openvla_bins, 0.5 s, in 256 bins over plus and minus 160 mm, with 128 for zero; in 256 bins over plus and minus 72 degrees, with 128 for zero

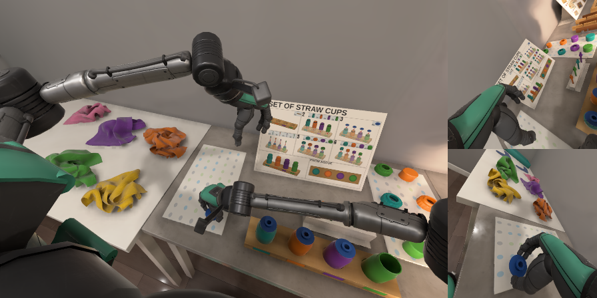R -40 201 589, -1 72 69, -64 -53 55, 40, tips 15 13 124, 24 68 126, 6 68 125, -10 40 59, -22 41 53. L 68 -38 459, 2 73 69, -77 45 -45, 68, tips 15 -5 125, 24 -88 125, 6 -88 125, -10 -40 66, -21 -39 60. Base. Head 28 42. Camera 614, -1 -73 -69

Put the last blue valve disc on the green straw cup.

182 89 66 128 128 128 67 128 128 128 128 128 128 128 128 128 127 129 127 128 128 128 128 128 128 128 128 128 179 128 128 128 128 128 128 128 128 128 128 128 128 128 128 128 128 128 128 128 128
